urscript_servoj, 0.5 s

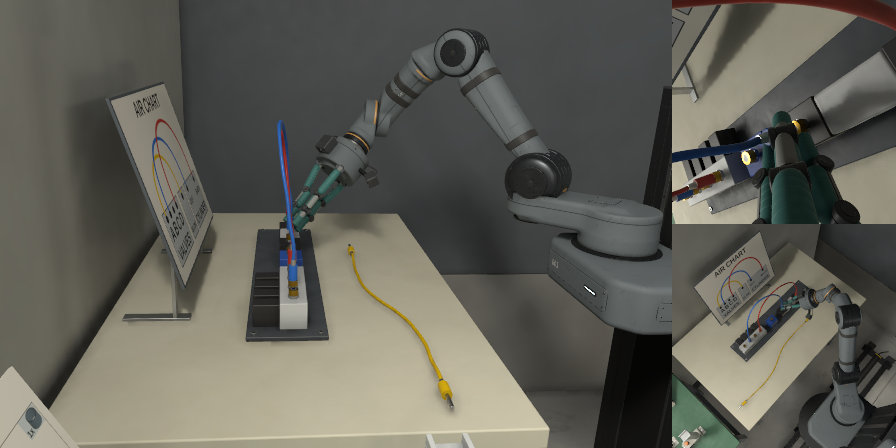R joints 43 -4 31 105 50 58 -106, 638 -213 94, 61 41 -68, 20 -91 -37, 17. Torso joints 683. Camera 680 992 442, -10 -95 -28, -99 10 3
servoj([0.7510, -0.0765, 0.5415, 1.8370, 0.8764, 1.0204, -1.8523])
rq_move(221)
set_torso([0.683])

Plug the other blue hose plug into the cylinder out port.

servoj([0.7433, -0.0736, 0.5807, 1.8421, 0.9009, 0.9875, -1.8785])
rq_move(255)
